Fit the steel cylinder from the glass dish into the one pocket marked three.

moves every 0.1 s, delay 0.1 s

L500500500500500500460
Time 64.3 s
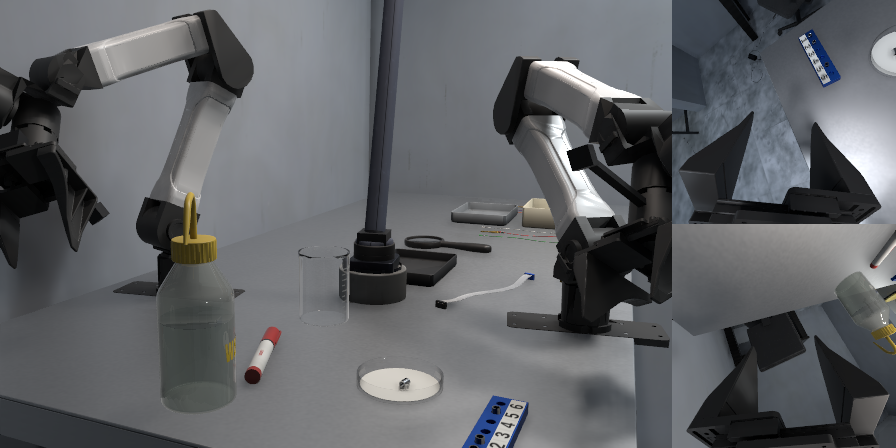C511 R414544436516567427598479502075 L570546396474570434452550572075

L498499501500504497460
L494499501499510493460
L490496502498516489476
L487495503498521485500
L485496503498524483500
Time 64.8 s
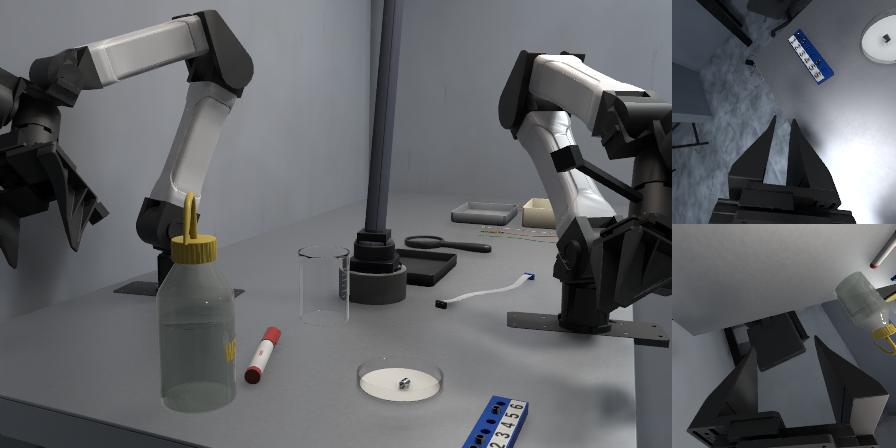C511 R414544436516567427598479502075 L567545397471572437469555577020

L482497504497525483500
L480499505497525483500
L478500505496526483500
L478501504496526483500
L478502505496526484500
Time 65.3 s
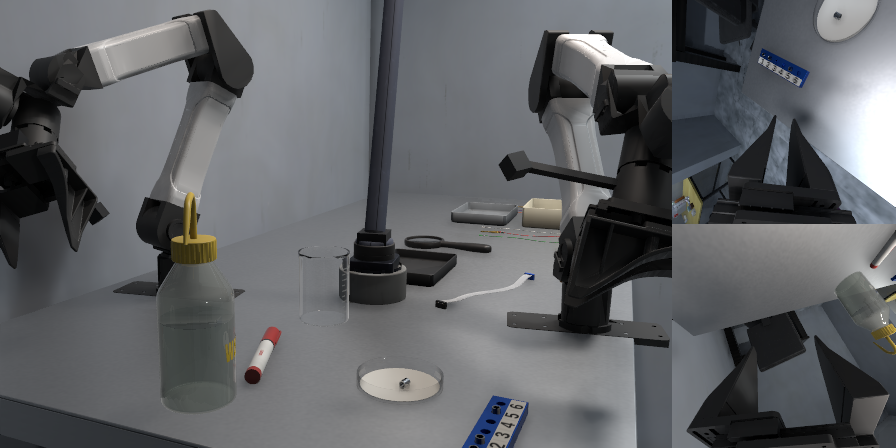C511 R414544436516567427598479502075 L558545398468577445519562576020

L477502505496526484500
L476503505495526484500
L475503506494526484500
L476505507494526485500
L476506506494526485500
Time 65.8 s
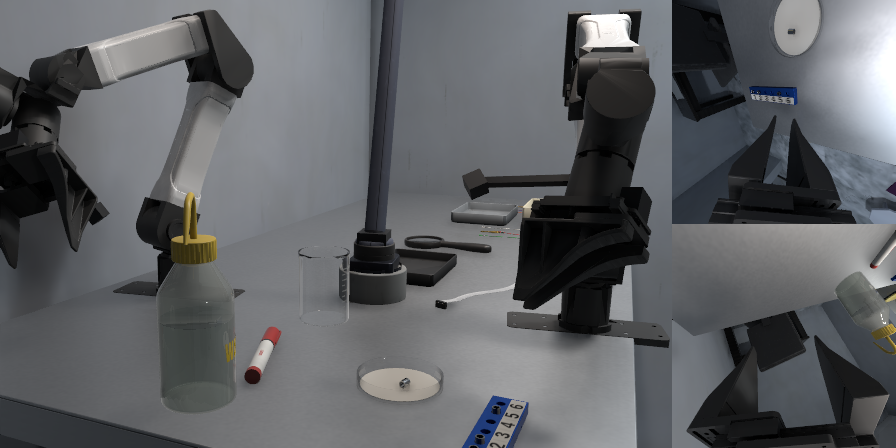C511 R414544436516567427598479502075 L546546401467582453564556552020

L476507505494526485500
L476507505494527486500
L476508504493527486500
L477509504493527486500
L477510504493527486500
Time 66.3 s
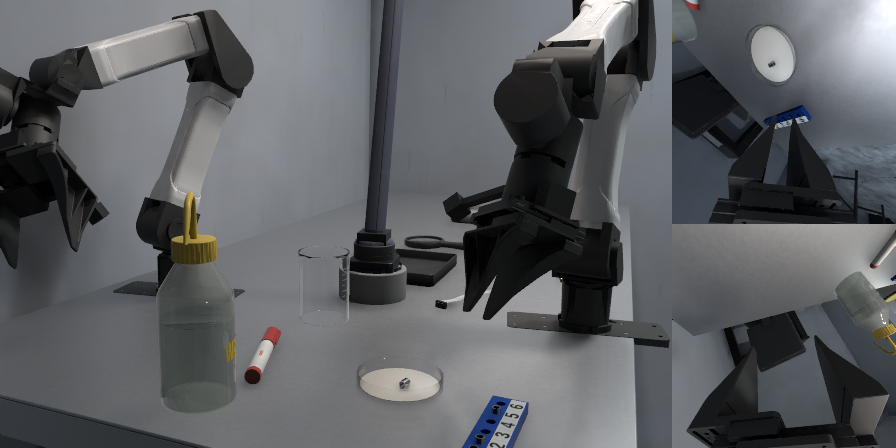C511 R414544436516567427598479502075 L534550404468585459591540512020

L479510503493527487500
L480510503492527487500
L482510502492527487500
L483510502492527488500
L485510502492525488500
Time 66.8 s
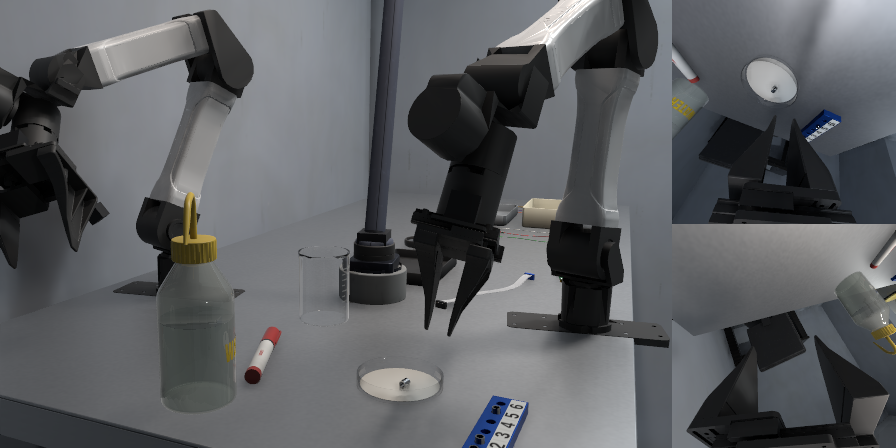C511 R414544436516567427598479502075 L525555406469588463592517465020

L488509502493523489500
L491506501494518492500
L493504500496512495500
L496502499497507497500
hold
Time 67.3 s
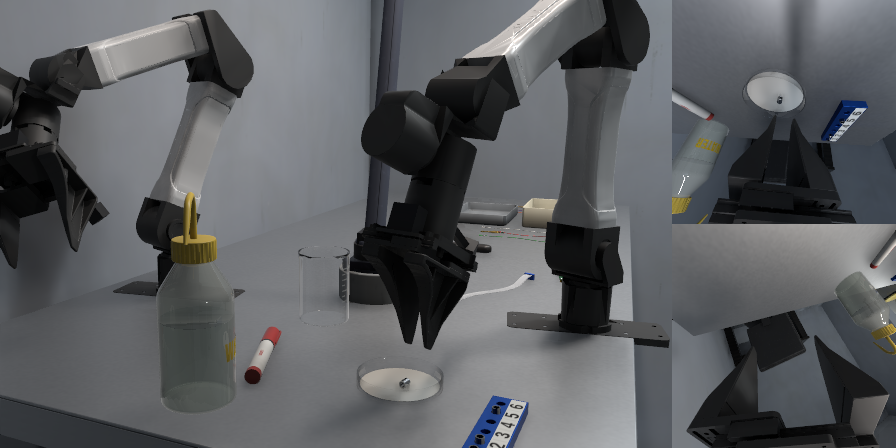C511 R414544436516567427598479502075 L521559407471588464579501438020

hold
L498500499499500501500
L497502500496500503500
L497505500493499506500
L497508502490499508500
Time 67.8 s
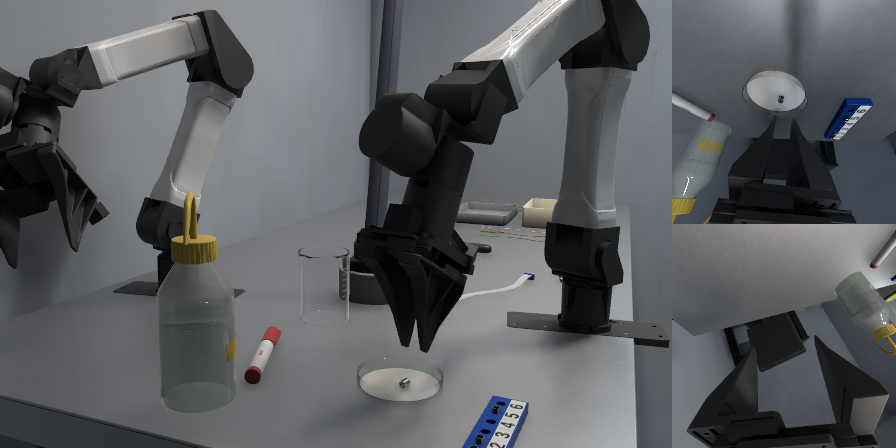C511 R414544436516567427598479502075 L520560407467586460578500437020

L496509501487498510500
L496509501486499512500
L497509500486499512500
L498509500487499511500
L498508501488500510500
